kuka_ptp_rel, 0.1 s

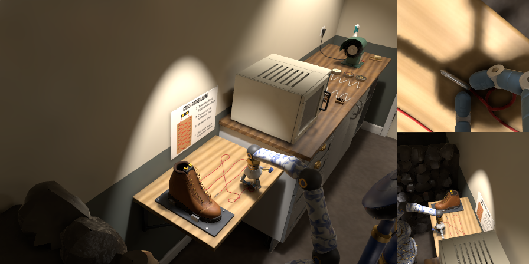R joints 32 26 7 81 -15 70 -108, 501 -279 802, -1 -21 -98, 5 98 -21, 81, tips 0 -112 126, 15 9 132, -14 9 133. Torso joints 257. Base. Camera 121 1125 2038, 38 -75 -54, -87 -48 5

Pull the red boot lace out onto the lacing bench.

PTP_REL {A1 0.06, A2 0.19, A3 -0.02, A4 -0.10, A5 -0.01, A6 -0.10, A7 -0.06}
GRIP(60.9)
SET_thumb({thumb_x 0.0, thumb_y 23.0, thumb_z 10.0})
SET_index({index_x -3.0, index_y -2.0, index_z 0.0})
SET_middle({middle_x 3.0, middle_y -2.0, middle_z 0.0})
